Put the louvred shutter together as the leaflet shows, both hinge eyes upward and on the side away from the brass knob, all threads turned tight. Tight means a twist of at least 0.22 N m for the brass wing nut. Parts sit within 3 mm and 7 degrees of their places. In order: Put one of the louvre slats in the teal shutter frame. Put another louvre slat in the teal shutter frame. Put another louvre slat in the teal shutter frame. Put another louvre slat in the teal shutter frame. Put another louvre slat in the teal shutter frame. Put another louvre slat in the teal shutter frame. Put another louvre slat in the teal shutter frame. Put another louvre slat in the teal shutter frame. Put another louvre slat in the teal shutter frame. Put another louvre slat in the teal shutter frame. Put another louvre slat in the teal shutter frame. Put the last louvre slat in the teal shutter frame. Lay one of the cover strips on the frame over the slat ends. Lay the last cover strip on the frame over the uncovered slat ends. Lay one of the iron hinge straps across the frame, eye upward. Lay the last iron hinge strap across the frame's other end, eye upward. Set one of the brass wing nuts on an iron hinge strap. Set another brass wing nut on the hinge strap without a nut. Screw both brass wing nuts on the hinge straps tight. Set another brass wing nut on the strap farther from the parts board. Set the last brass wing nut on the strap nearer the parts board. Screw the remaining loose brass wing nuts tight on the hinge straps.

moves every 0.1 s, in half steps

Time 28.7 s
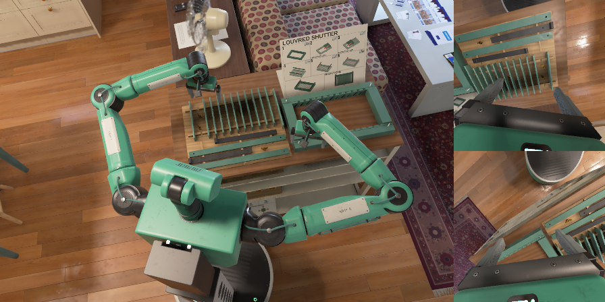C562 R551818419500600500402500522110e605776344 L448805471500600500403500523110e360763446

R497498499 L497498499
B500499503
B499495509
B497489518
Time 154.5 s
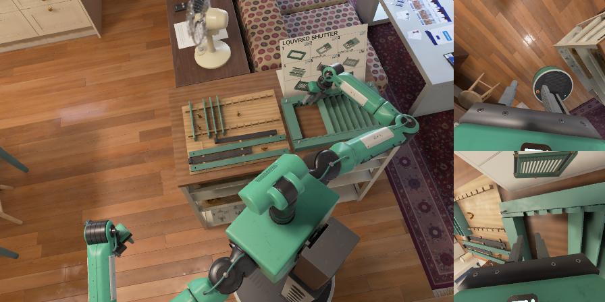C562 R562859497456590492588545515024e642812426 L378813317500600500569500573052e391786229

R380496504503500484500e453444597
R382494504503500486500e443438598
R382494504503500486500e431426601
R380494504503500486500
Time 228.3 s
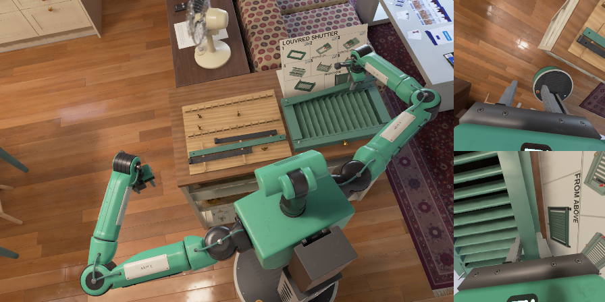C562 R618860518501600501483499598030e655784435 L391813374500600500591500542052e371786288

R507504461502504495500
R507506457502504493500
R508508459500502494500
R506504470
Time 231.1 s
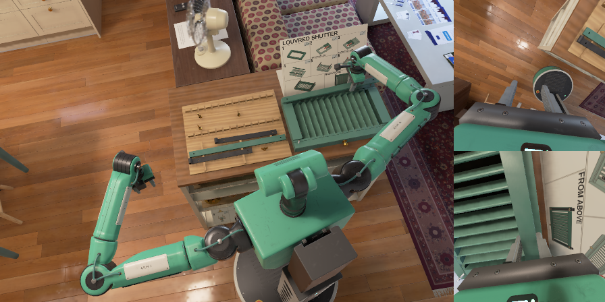C562 R618861519500600500482500598029e654784435 L392813374500600500591500542052e371786287

R503506501
R502508499
R500506500
R500504504
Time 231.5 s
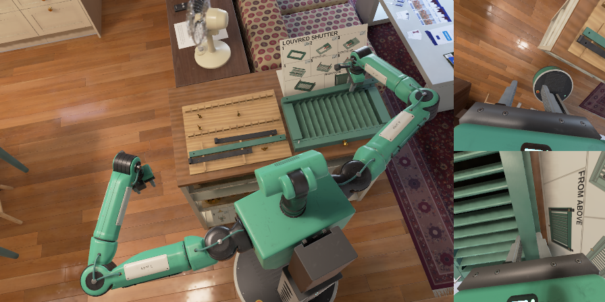C562 R618863519499600500482500598029e654785436 L392813374500600500591500542052e371786287

R498502507
R497500510
R496500508
R497498499500502500500e492490507
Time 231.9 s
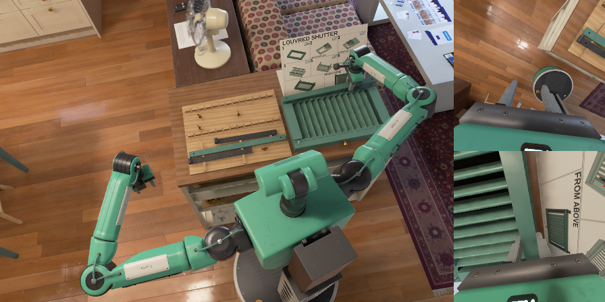C562 R617864521500600500481500598029e652784438 L392813374500600500591500542052e371786287

R498498490e500496500
R500498487e503498497
R501502487e505504496
R500502496e500504500
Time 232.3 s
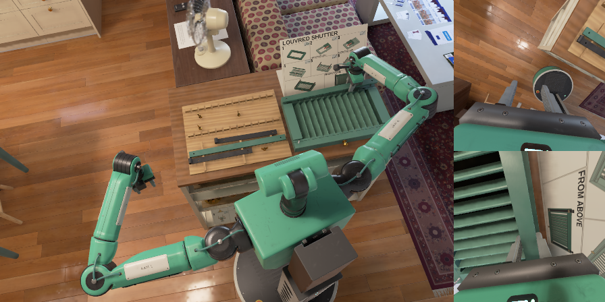C562 R617864520500600500483500599029e653784436 L392813374500600500591500542052e371786287

R501504502500500500500e494502507
R501504502501500502500e494500507
R502504499
R501504497501502502500
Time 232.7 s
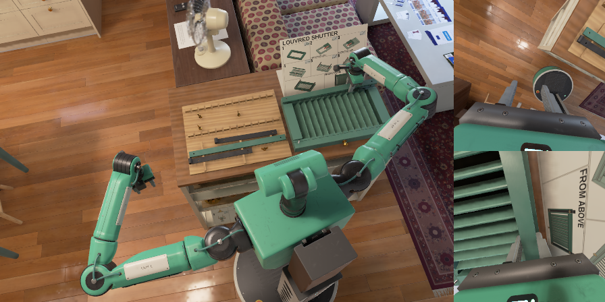C562 R617865520500600500482500598029e653784437 L391813374500600500591500542052e371786287

R501504497499502503500
R500504496
R500504496501502502500
R500500494
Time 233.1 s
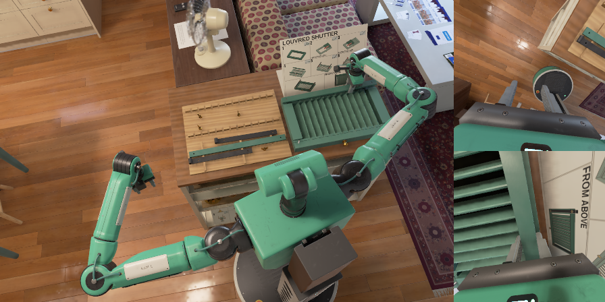C562 R618867520498600500483500599029e653785437 L392813374500600500591500542052e371786288

R500498494501500502500
R499498496
R497500499
R497500499499502503500
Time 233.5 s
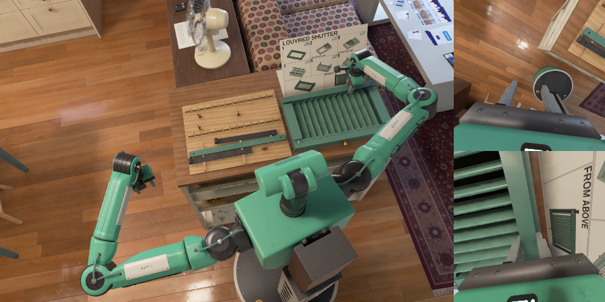C562 R617867519498600500483500599029e653785437 L392813374500600500591500542052e371786287

R500500500
R501500497501500502500
R501498497
hold
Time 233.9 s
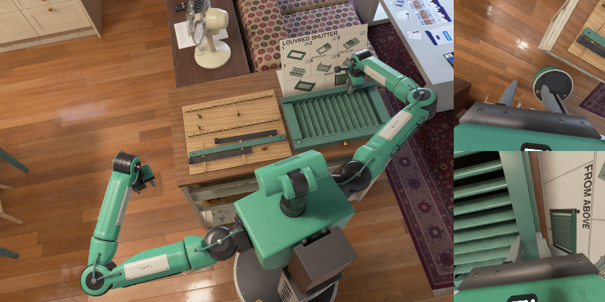C562 R618868519497600500483500599029e653785436 L392813374500600500591500542052e371786287

hold
R499498498500500500511
hold
hold
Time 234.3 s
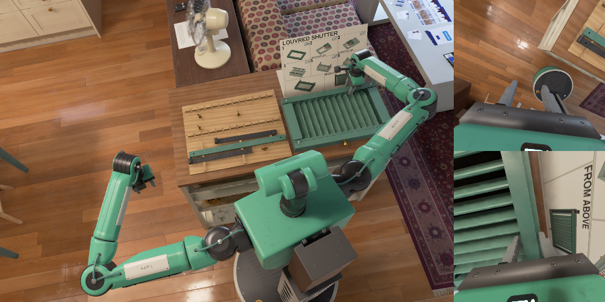C562 R617868520497600500483500599040e653785437 L392813374500600500591500542052e371786287

hold
R501486497
R501470497
R493450494500500500494
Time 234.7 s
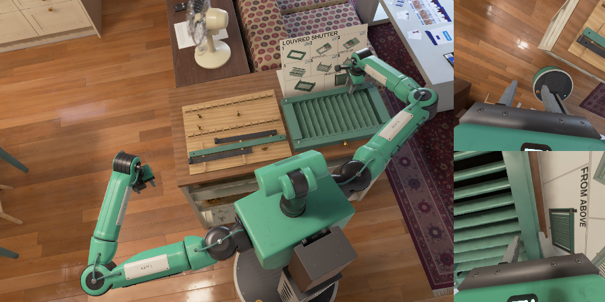C562 R618865520496600500483500599040e654785436 L392813374500600500591500542052e371786288

R480434486
R456438474
R431460458499500498500
R409482444e495488504
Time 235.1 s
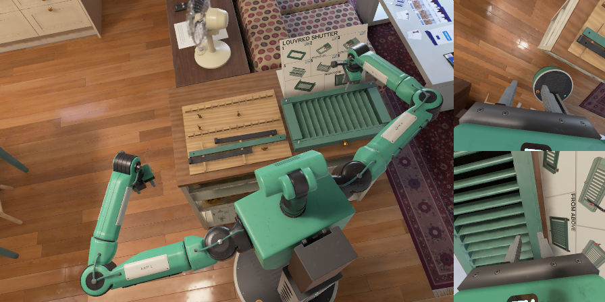C562 R609854514497600500483500599034e655783434 L392813374500600500591500542052e371786288

R398490438499500498500e489484511
R393494437e483486517
R393496436499500498500e477488524
R393496436e467484532
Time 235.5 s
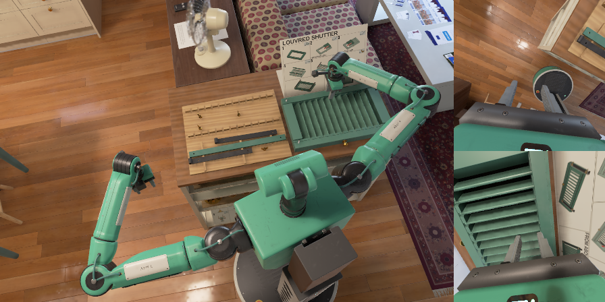C562 R586853502498600500483500599034e652780437 L391813374500600500591500542052e371786287

R393496436500500500500e463478533
R393496436500500500500
R393494436
R393496436499500498500
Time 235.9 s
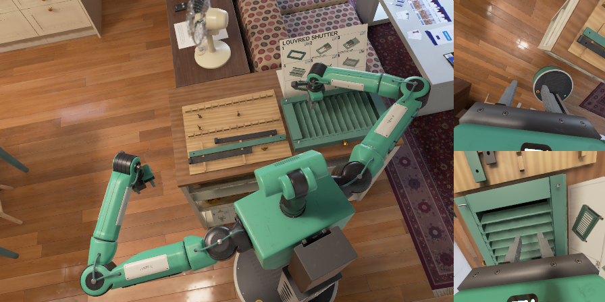C562 R563852488499600500483500599034e644776444 L391813374500600500591500542052e371786287

R393496437
R393496436e419472547
R393496437500500500500
R393494437
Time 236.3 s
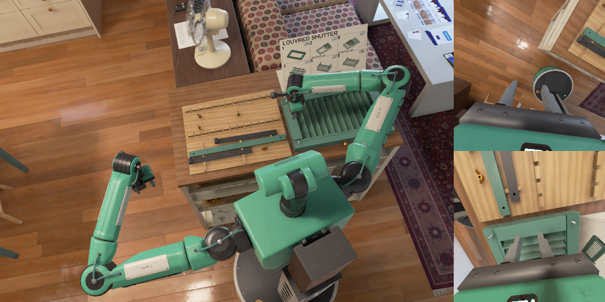C562 R540851475500600500483500599034e627771454 L391813374500600500591500542052e371787288

R393496436500500500500
R396496439502500499500e393482538
R396496439e386480532
R403498440500500500500
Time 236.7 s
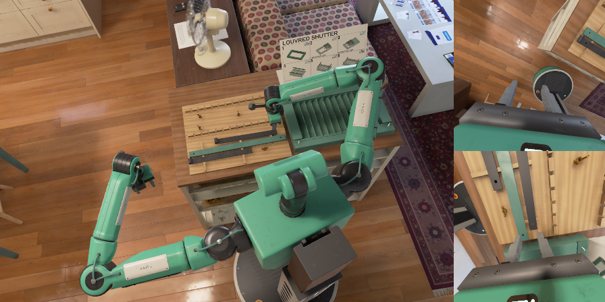C562 R516851462501600501483499599034e605767462 L391813374500600500591500542052e371786287

R415504449
R437510462500500500500
R464518477
R486514490
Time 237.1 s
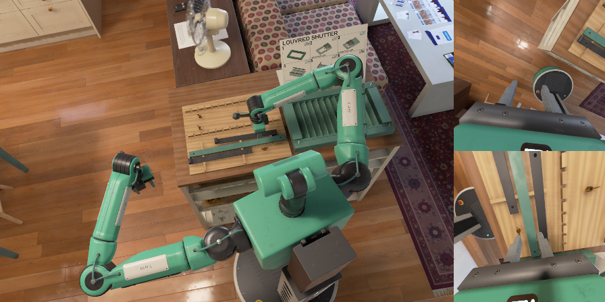C562 R502853453502600501483499599034e588767465 L391813374500600500591500542052e371786287

hold
R504500499
hold
hold
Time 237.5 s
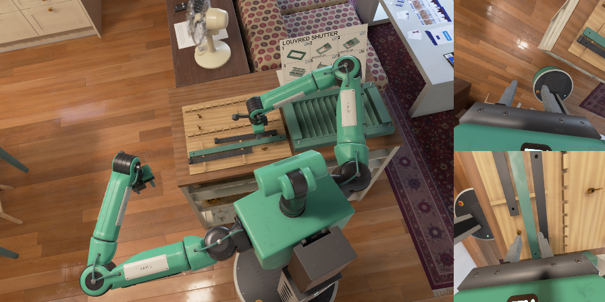C562 R501854453502600501483499599034e588768465 L391813374500600500591500542052e371786287

hold
hold
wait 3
R504500500
hold
